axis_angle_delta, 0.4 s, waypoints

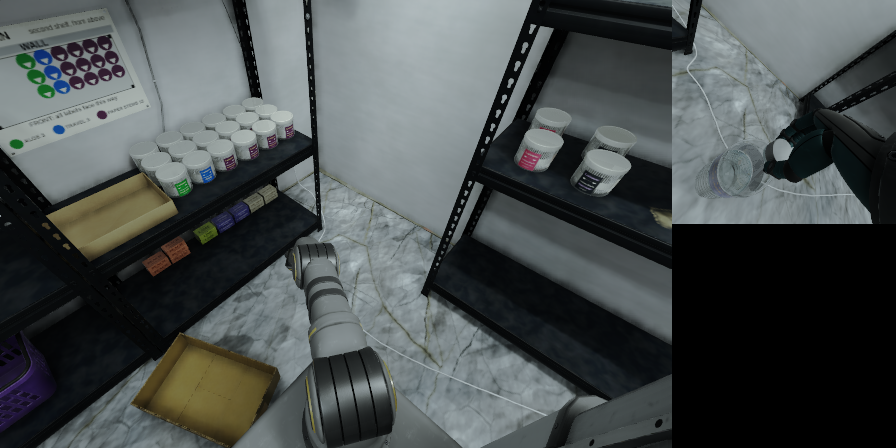R 450 -342 312, 0 0 -100, -17 -99 0, 25, tips 14 19 105, 18 56 105, 3 56 105. Base. Head -48 47. Camera -5 98 1247, 46 -51 -73, -74 -67 0

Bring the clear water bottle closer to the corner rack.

position: 0.2 -0.1 -1.4; rotation: 0.24 0.16 -0.96 0.5; gripper: 1.1; thumb: 0.2 2.7 -0.9; index: -0.2 -1.7 -0.6; middle: 0.1 -0.8 -0.3
base: 0.0 0.0 -0.1
head: -0.1 0.0
